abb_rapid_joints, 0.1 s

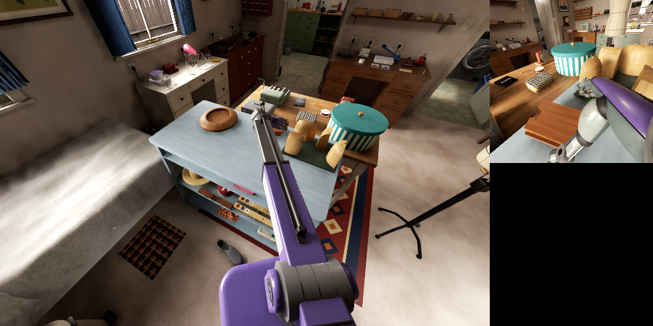R joints 6 86 277 -52 -65 133, 903 -230 91, 64 -23 -73, -34 -94 1, 93, tips 14 -22 116, 21 115 112, 4 117 116, -12 117 112, -29 113 90. Torso joints 626. Base. Head -12 49. Camera 34 155 754, 65 -13 -75, -20 -98 0
MoveAbsJ [5.7,86.4,276.8,-52.4,-65.3,132.5], vmax, fine, tool0;
g_MoveTo 93.1;
Set_thumb [14.2,-21.6,115.7];
Set_index [21.1,115.2,111.7];
Set_middle [3.9,117.3,115.8];
Set_ring [-12.4,117.3,112.1];
Set_little [-28.7,112.7,90.0];
Set_torso [626.4];
Set_base [0.0,0.0,0.0];
Set_head [-11.5,48.6];

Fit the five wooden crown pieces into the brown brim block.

MoveAbsJ [5.9,84.7,290.7,-52.9,-64.1,133.8], vmax, fine, tool0;
Set_thumb [14.9,-22.2,115.0];
Set_index [21.9,115.7,111.6];
Set_middle [3.9,117.6,115.7];
Set_ring [-12.5,118.1,112.2];
Set_little [-28.5,113.2,89.7];
Set_base [0.0,-0.1,0.0];
